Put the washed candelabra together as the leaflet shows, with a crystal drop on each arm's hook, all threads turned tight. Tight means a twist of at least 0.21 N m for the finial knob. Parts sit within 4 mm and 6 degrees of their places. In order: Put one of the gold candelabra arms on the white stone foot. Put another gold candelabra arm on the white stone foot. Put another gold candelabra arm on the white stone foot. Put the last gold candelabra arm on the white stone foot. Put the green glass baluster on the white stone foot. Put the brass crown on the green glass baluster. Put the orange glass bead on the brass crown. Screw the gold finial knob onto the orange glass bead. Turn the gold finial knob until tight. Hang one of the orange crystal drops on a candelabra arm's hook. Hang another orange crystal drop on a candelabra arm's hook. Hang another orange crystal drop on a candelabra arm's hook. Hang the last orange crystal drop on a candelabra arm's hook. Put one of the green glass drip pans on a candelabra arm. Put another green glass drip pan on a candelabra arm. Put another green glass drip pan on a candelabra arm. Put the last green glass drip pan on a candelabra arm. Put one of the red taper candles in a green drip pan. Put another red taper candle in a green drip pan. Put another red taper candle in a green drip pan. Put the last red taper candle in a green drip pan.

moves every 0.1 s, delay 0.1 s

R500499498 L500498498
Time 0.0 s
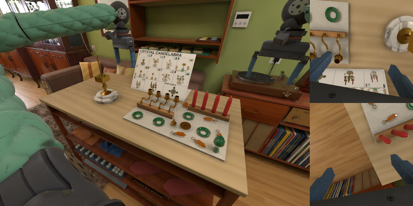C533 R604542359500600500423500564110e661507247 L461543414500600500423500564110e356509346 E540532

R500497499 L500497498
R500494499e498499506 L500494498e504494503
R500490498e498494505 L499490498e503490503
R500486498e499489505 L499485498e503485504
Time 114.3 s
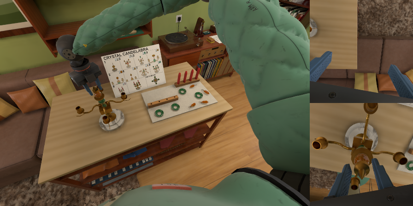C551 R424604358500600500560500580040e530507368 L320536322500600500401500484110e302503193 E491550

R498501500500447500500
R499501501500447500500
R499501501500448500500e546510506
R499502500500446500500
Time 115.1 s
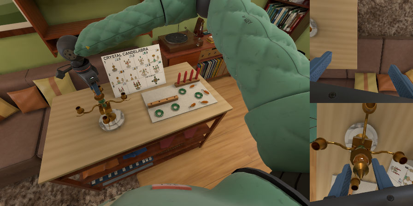C551 R424605358500600500416500554040e533519372 L320536322500600500401500484110e302503193 E491550

R498501500500448500500
R499502500500447500500
R499501501500446500500e544509504
R499501501500446500500
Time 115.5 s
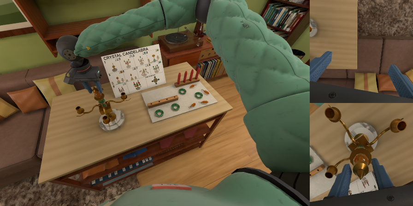C551 R423605358500600500401500489040e534523373 L320536322500600500401500484110e302503193 E491550

R499501500500450499500
R499502500500468499500
R498501500500488500500
hold
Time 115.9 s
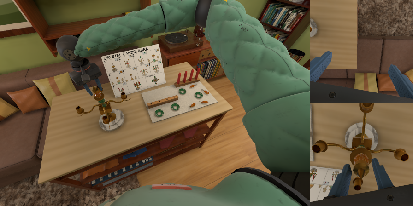C551 R424605358500600500428500431040e534526373 L320536322500600500401500484110e302503193 E491550

R499501500500500500460
hold
hold
hold
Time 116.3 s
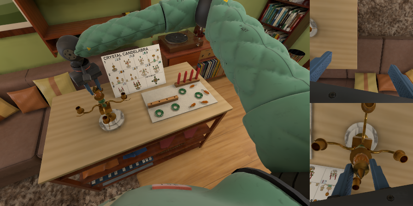C551 R424605358500600500429500429027e534526373 L320536322500600500401500484110e302503193 E491550

R499501500500504500500
R499501500500523500500e541494501
R499501500500543499500
R498501500500552500500
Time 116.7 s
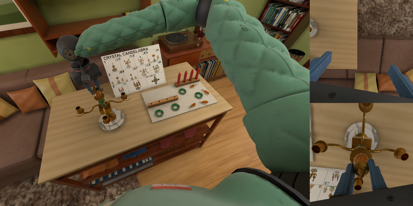C551 R424605358500600500416500446027e534524373 L320536322500600500401500484110e302503193 E491550

R498501500500554500500e541492501
R498501500500555500500
R498501500500554500500e540489500
R498501500500554500500
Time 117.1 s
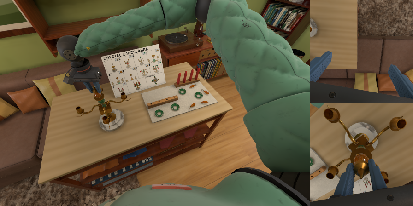C551 R423605358500600500403500523027e533520372 L320537322500600500401500484110e301504193 E491550

R498501500500554500500
R498501500500555500500e539488500
R498501500500555500500
R498501500500555500500
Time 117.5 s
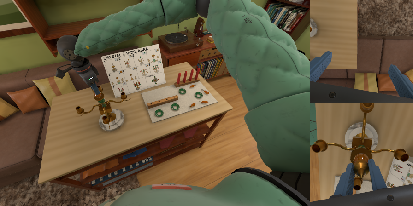C551 R424605358500600500440500580027e532517371 L320536322500600500401500484110e301503193 E491550

R498501500500556500500e538486499
R497500500500555500500
R497500500500554500500
R498500501500555500500e537484498
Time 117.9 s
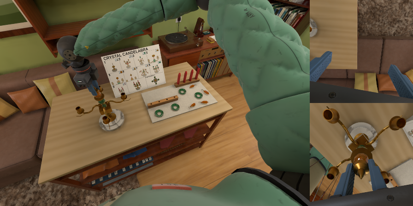C551 R424605358500600500525500597027e530510369 L320537322500600500401500484110e301504193 E491550

R498500501500554500500
R498500501500555500500
R498500501500556500500e536481497
R498500501500556500500
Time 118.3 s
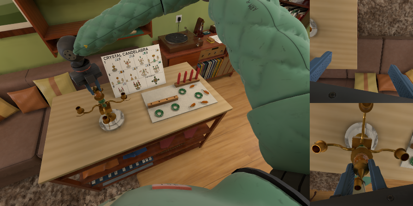C551 R424605358500600500581500559027e529505368 L320537322500600500401500484110e301503193 E491550

R498500501500555500500
R498500501500554500500
R498500501500551500500e533477495
R498500501500533499500
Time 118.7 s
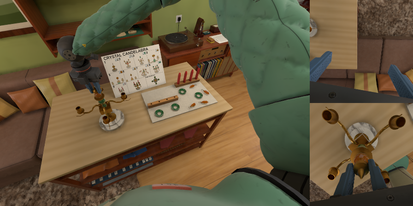C551 R424605358500600500599500483027e526498364 L320537322500600500401500484110e301503193 E491550

R498500501500513499500
hold
R498500501500500500500
hold
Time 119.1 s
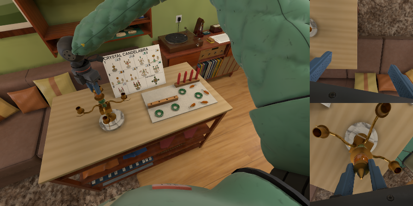C551 R423605357500600500589500455027e524494362 L320537322500600500401500484110e301503193 E491550

R498500501500499500513
hold
hold
hold
R500501501500499500500
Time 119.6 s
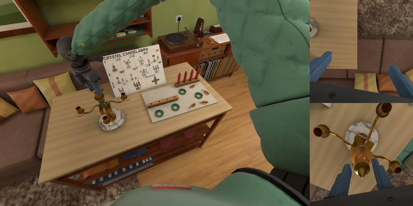C551 R423605358500600500589500455040e524494362 L320537322500600500401500484110e302503193 E491550

R500501501500493500500
R500502501500485500500
R499502500500469499500
R498501500500455500500
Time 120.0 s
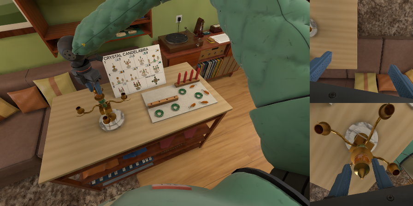C551 R424605358500600499595500470040e525497364 L320537322500600500401500484110e302503193 E491550

R498501500500448500500
R499501501500447500500e549515511
R499501501500447500500
R499501500500446500500
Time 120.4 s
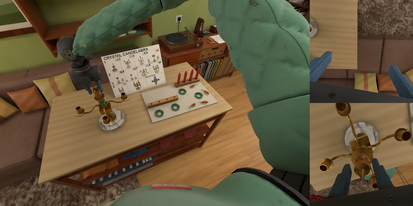C551 R424605358500600499590500543040e528504367 L320537322500600500401500484110e302503193 E491550

R499501500500447500500
R499501500500448500500e547513508
R499501501500447500500
R498501500500446500500
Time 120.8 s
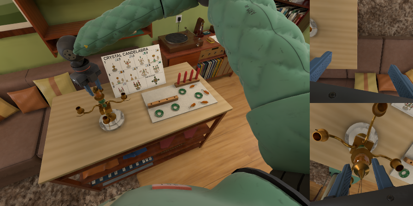C551 R424605358500600500544500590040e530510369 L320537322500600500401500484110e302503193 E491550

R498501500500447500500e546512507
R499502500500447500500
R499501501500447500500
R499501501500446500500e546512506
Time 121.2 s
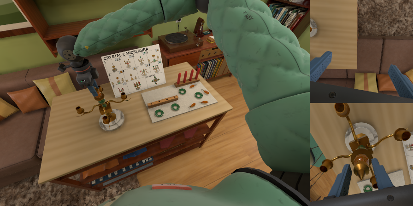C551 R423605357500600500468500595040e532515371 L320536322500600500401500484110e302503193 E491550

R499501500500448500500
R499501500500447500500
R498501500500447500500e544510505
R498502500500447499500
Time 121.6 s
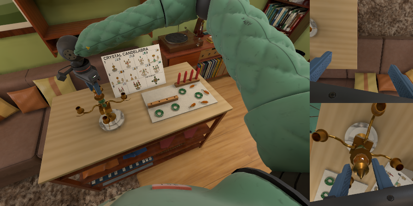C551 R424605358500600500407500536040e533521372 L320536322500600500401500484110e302503193 E491550

R499501500500447499500
R499501500499447500500e545509504
R499501500499447500500
R499502500500450500500
